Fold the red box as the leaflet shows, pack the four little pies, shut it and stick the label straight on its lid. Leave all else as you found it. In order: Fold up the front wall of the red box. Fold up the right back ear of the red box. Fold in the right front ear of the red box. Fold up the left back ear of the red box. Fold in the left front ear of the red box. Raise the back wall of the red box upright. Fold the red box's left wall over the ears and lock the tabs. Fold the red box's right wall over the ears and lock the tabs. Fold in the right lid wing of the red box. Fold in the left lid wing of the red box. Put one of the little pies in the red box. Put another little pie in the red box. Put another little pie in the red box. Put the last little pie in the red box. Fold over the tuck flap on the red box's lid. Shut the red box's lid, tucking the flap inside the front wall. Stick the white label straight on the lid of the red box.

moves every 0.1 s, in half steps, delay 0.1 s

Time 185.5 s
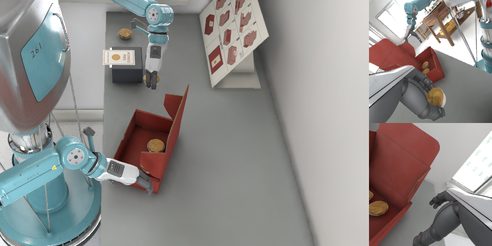C552 R491759398520597513596483476084t515497625i521597625m504596625e396717358 L500764496500600501502499600042t515492624i521435626m504434625e450720564

L486496391498500500500e519534424
L484500389
L484506391
L487520396
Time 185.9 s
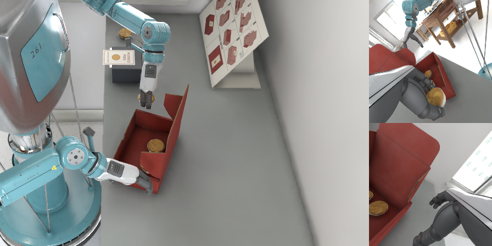C552 R491759398520597513596483476084t515497625i521597625m504596625e396717358 L496764473500600500502500600041t515491625i521435626m504434625e454726548

L486540406
L489566429
L495590464
L499588489
